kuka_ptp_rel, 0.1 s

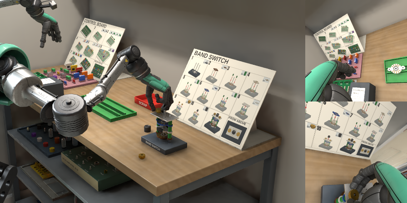R joints -44 65 72 113 50 -91 57, 352 -616 973, 0 1 -100, 45 -89 -1, 17, tips 15 31 124, 24 63 125, 6 63 126, -9 40 66, -21 39 59. L joints 121 13 -81 90 -105 95 -105, 506 -67 1127, 0 0 -100, -100 0 0, 96, tips 15 12 123, 21 -106 124, 4 -106 125, -13 -107 122, -28 -104 102. Torso joints 212. Base. Camera -989 -1151 1525, 87 36 -34, 39 -92 1

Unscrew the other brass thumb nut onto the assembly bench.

R: PTP_REL {A1 0.04, A2 -0.33, A3 0.09, A4 0.17, A5 0.23, A6 0.46, A7 -1.03}
R: GRIP(15.1)
R: SET_thumb({thumb_x 0.0, thumb_y 4.5, thumb_z -1.9})
R: SET_index({index_x -1.0, index_y 2.0, index_z -1.0})
R: SET_middle({middle_x -0.8, middle_y -3.3, middle_z -0.7})
